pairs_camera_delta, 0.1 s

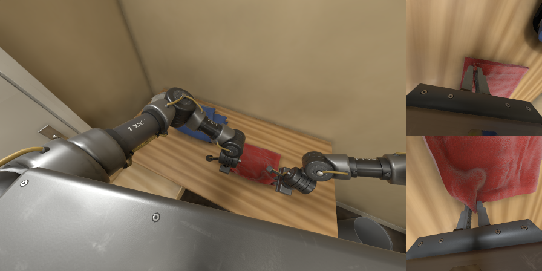R 370 233 688, 9 34 94, 35 -89 29, 15. L 124 157 738, 10 34 94, 35 -89 28, 8. Base. Head 12 56. Camera 1534, 0 -56 -83

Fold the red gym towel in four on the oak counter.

R: position x=-1 y=+3 z=-1 rotation rx=+0.0 ry=+0.0 rz=+0.0 grip=+20 | L: position x=-1 y=+2 z=-1 rotation rx=+0.0 ry=-0.1 rz=+0.0 grip=+27 | base forward=+0 left=+0 turn_left=+0.0 | head pan=+0.1 tilt=-0.2
